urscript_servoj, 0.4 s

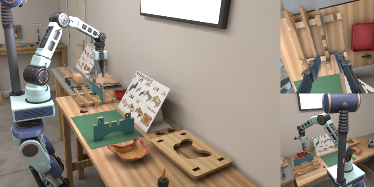R joints -38 30 -11 87 6 63 110, 494 265 204, -1 -1 -100, 100 9 -1, 43. Torso joints 405. Base. Camera -100 -1533 768, 43 83 -35, 89 -45 4
servoj([-0.6614, 0.5307, -0.1991, 1.5250, 0.1102, 1.1044, 1.9179])
rq_move(176)
set_torso([0.405])
set_base([0.000, 0.000, 0.0000])

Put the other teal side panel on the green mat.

servoj([-0.7115, 0.5437, -0.2046, 1.5031, 0.1170, 1.1083, 2.0283])
set_base([0.000, 0.000, -0.0001])
